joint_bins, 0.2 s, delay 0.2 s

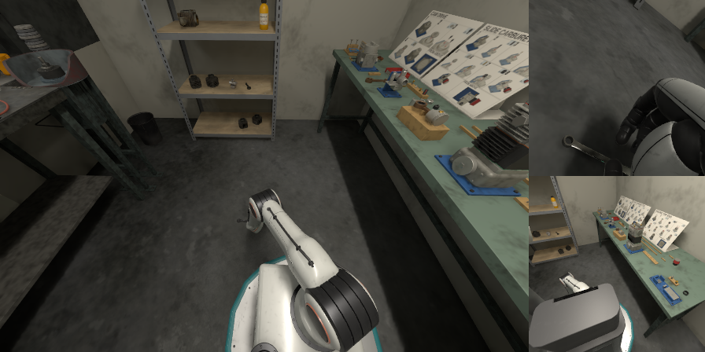R joints -31 98 70 -133 37 154, 612 226 28, 5 -2 -100, 97 -22 5, 10, tips 25 45 155, 25 90 157, 9 61 106, -14 57 94, -30 55 85. Torso joints 171. Base. Head 3 49. Camera 19 162 1234, 65 3 -76, 5 -100 0

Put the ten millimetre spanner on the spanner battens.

128 128 128 126 128 129 18 128 128 128 128 128 128 128 128 128 128 128 128 128 128 128 128 128 128 128 128 128
